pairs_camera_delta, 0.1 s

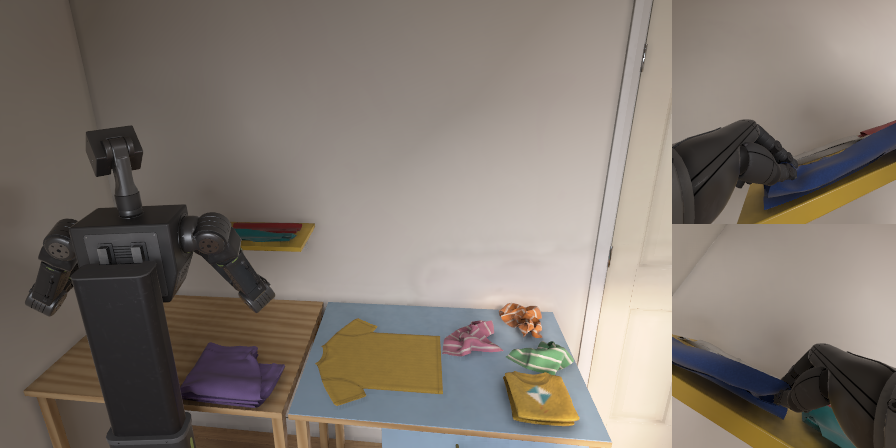R -518 44 1918, -24 37 90, 7 -92 39, 0, tips 9 35 105, 15 41 105, 3 40 106, -11 38 102, -24 40 92. L -757 43 1956, 70 32 64, -7 92 -39, 0, tips 13 -34 106, 20 -41 105, 6 -40 106, -8 -36 47, -18 -35 43. Base. Camera 1906, -5 -93 -36

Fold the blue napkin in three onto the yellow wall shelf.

R: position x=+0 y=+3 z=-3 rotation rx=+2.0 ry=-0.4 rz=-0.5 thumb thumb_x=+5 thumb_y=+17 thumb_z=-7 index index_x=+2 index_y=-11 index_z=-5 middle middle_x=+1 middle_y=-6 middle_z=-4 ring ring_x=+0 ring_y=+0 ring_z=+0 little little_x=+0 little_y=+0 little_z=+0 | L: position x=+0 y=+4 z=-4 rotation rx=+1.9 ry=-1.1 rz=-0.2 thumb thumb_x=+1 thumb_y=-19 thumb_z=-8 index index_x=-2 index_y=+7 index_z=-3 middle middle_x=-2 middle_y=+8 middle_z=-4 ring ring_x=+0 ring_y=+0 ring_z=+0 little little_x=+1 little_y=+1 little_z=+1 | base forward=+0 left=+0 turn_left=+0.0
